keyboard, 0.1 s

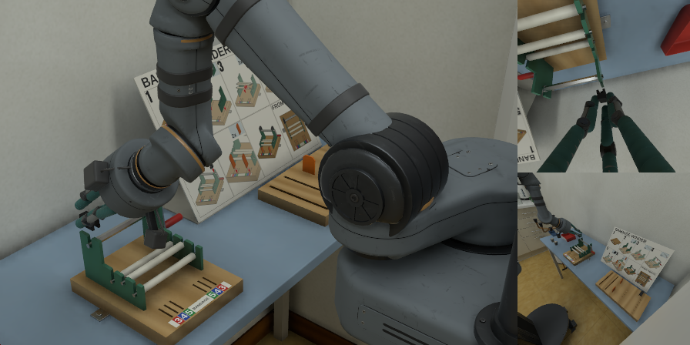R -267 608 943, -59 65 48, -29 38 -88, 18. Base. Camera 766, 0 49 87, 100 0 0

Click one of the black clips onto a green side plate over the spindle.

> x18
